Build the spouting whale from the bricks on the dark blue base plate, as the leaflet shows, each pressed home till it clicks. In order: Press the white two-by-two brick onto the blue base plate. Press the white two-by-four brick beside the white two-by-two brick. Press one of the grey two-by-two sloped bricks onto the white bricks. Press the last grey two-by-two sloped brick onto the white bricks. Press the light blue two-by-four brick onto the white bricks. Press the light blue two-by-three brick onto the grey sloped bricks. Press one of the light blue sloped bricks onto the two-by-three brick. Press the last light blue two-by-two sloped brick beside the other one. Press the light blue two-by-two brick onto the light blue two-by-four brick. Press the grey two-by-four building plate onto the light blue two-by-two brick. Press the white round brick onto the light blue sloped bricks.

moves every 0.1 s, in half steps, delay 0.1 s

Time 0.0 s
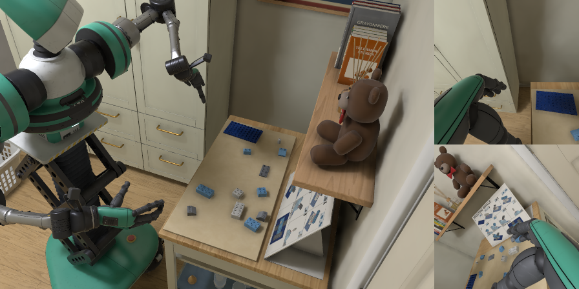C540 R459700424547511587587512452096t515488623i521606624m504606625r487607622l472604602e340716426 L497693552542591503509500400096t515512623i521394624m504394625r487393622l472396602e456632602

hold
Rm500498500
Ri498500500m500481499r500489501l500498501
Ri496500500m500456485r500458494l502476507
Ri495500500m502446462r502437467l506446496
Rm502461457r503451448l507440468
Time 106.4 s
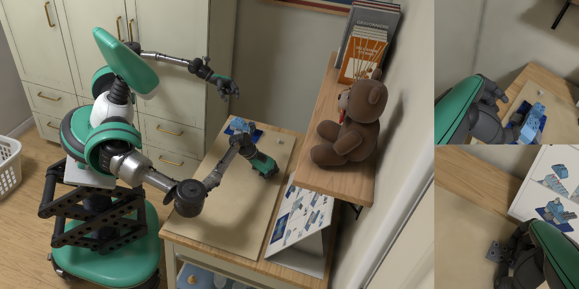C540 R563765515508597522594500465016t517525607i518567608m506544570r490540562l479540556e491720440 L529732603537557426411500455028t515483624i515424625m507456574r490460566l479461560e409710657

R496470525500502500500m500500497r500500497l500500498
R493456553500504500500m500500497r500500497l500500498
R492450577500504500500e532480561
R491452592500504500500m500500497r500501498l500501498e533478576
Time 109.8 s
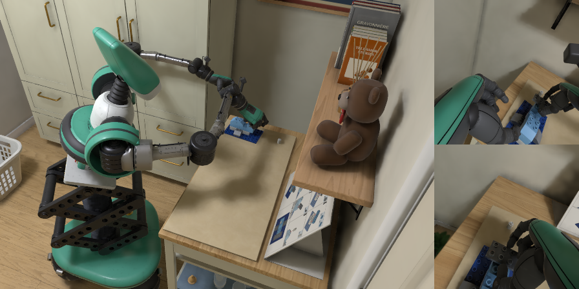C540 R556748573513596525591498459020t518522607i518569608m506545563r490542556l478542551e499712491 L529732603537557426411500455028t515483624i515424625m507456574r490460566l479461560e409710657

Rt497494500i499505499m500499506r500498506l501498505
Rt497495499m500500507l500499504
Rm500500506l500499502
Rm500500505r500500502l500500502
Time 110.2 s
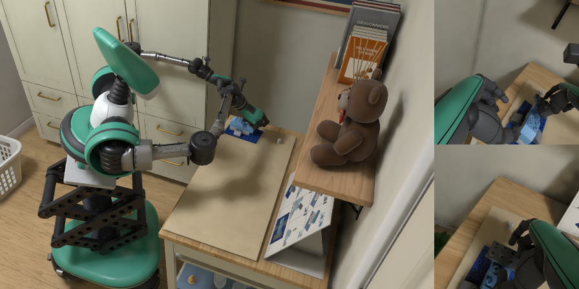C540 R556748573513596525591498459028t516516607i517574608m506544570r490540562l478540555e499712491 L529732603537557426411500455028t515483624i515424625m507456574r490460566l479461560e409710657

R499498497r500500502
R499494497t499500499m500500502r500500502
R500488500r500500502l500500502
R503484499t500500499r500500502
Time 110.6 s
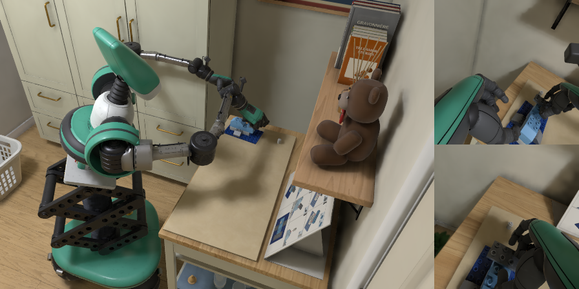C540 R556747573513596525591498459027t515517607i517574607m506544574r490540564l478540558e499712491 L529732603537557426411500455028t515483624i515424625m507456574r490460566l479461560e409710657

R508484497t502502500
R513490496l501500501
R518496496
R515504497t500501500
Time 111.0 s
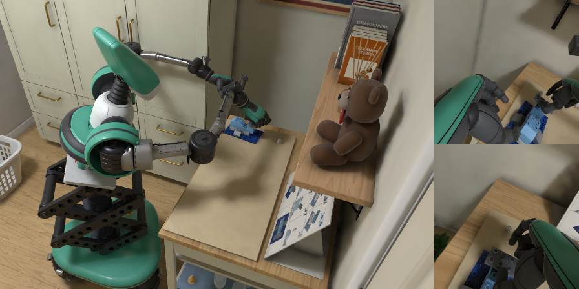C540 R559745572513596525591498459025t517519606i517574607m506544574r490540566l479540559e499711491 L529732603537557426411500455028t515483624i515424625m507456574r490460566l479461560e409710657

R507510499
R501516498l500499500
R499520497
R501518498
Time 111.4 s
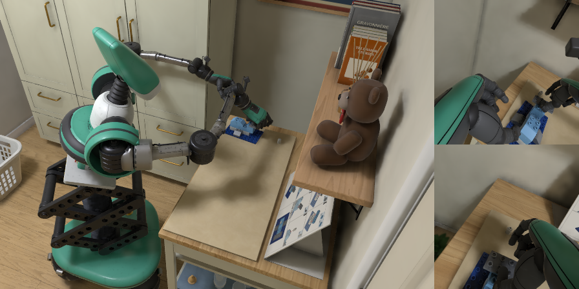C540 R560747572513596525591498459024t517520606i517574607m506544574r490540566l479539559e499712491 L529732603537557426411500455028t515483624i515424625m507456574r490460566l479461560e409710657

hold
R502516501
hold
Rt500498501
R502506501t500498502
R502492501
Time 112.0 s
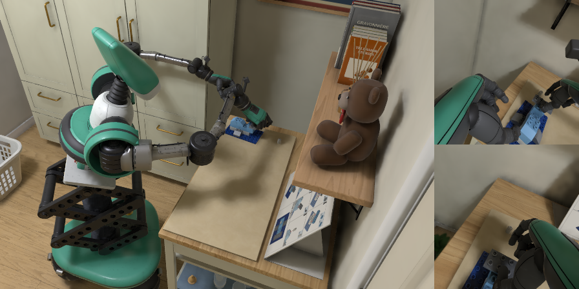C540 R560747572513596525591499459024t517520606i517574607m506544574r490540566l479539559e499712491 L529732603537557426411500455028t515483624i515424625m507456574r490460566l479461560e409710657

R502472501t499498502e501478503
R500448500t499498501
R498448499t499500499
R497472501t500501499
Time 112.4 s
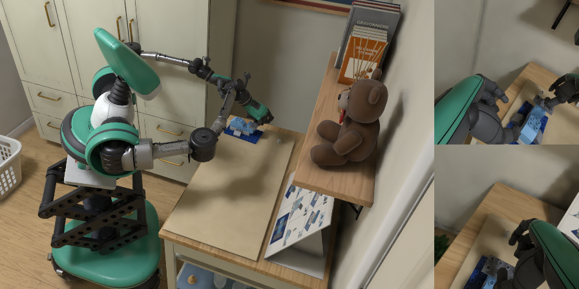C540 R560739572513596525591498459026t516518607i517574607m506544574r490540566l479539559e499707491 L529732603537557426411500455028t515483624i515424625m507456574r490460566l479461560e409710657

R498494499
R500500500
hold
Rt500500501i499501502
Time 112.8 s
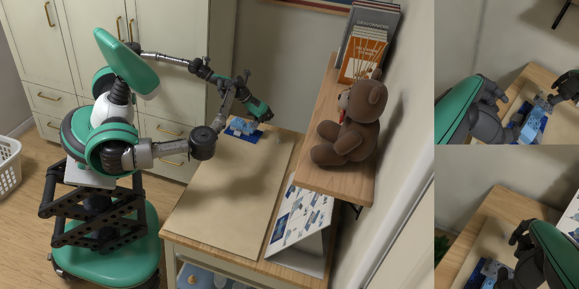C540 R560738572513596525591498459025t516519607i516575608m506544574r490540566l479539559e499707491 L529732603537557426411500455028t515483624i515424625m507456574r490460566l479461560e409710657

Rt501496508i498507510
Rt502486515i498519516
Rt501476515i499524513
Rt498475508i501518506
Rt498484501i501510500
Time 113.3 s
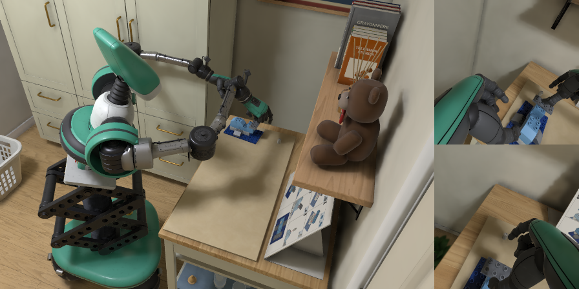C540 R560738572513596525591498459062t517495624i514601625m506544574r490540566l479539559e499707491 L529732603537557426411500455028t515483624i515424625m507456574r490460566l479461560e409710657

Rt498493499i501504499
Rt499497499
hold
hold
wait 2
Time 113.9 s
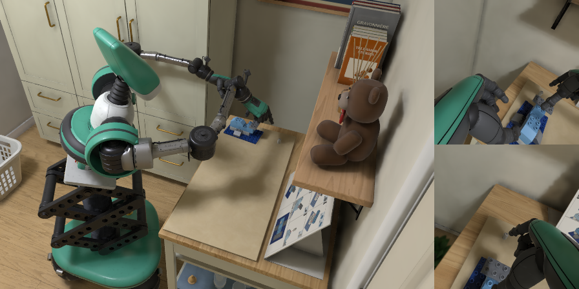C540 R560738572513596525591498459072t515488623i515605624m506544574r490540566l479539559e499707491 L529732603537557426411500455028t515483624i515424625m507456574r490460566l479461560e409710657

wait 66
R503488495503498499500t500510501i500496501
R508480488506496496500t500516502i500490502
R524482472516490495500t500516501i500488501
R538494457524482492500t500513500i500493499
R547508448530478490500t500512500i500496498
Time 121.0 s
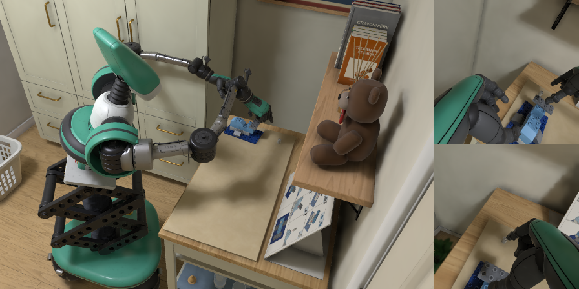C540 R563735568514593533593499464049t515504624i515592627m506544574r490540566l479539559e500709481 L529732603537557426411500455028t515483624i515424625m507456574r490460566l479461560e409710657

R546516450530478490500t500512500i500494499e498538407
R545520451531480491500t500505500i500489500e492538415
R544524453530480493500t500503500i500487500e488540427
R543532455530480495500t500502500i500495500e484542440
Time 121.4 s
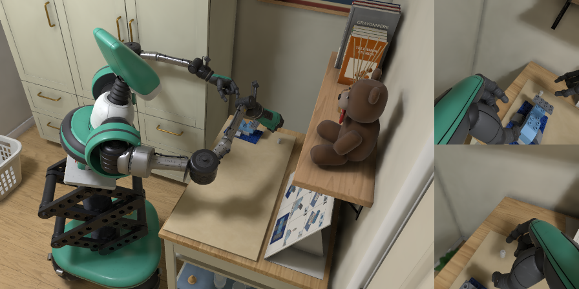C540 R573739559512583554598500479033t515515624i515582625m506544574r490540566l479539559e499717464 L529732603537557426411500455028t515483624i515424625m507456574r490460566l479461560e409710657

R543538459529480497500i500496500
R540542466529482497500t500498500i499500500
R535550475523486498500t500503500i500494500
R524542488514492498500t500502500i500499500
